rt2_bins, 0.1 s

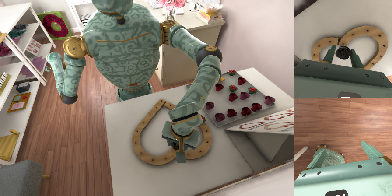R -88 -485 698, -17 -6 -98, -93 -32 19, 110. L 655 120 868, -1 1 -100, -56 -83 0, 46. Base. Camera 833 1 1398, -63 8 -77, 20 98 -6

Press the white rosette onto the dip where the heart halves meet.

0 128 128 128 128 128 128 0 128 128 128 128 128 128 177 128 128 128
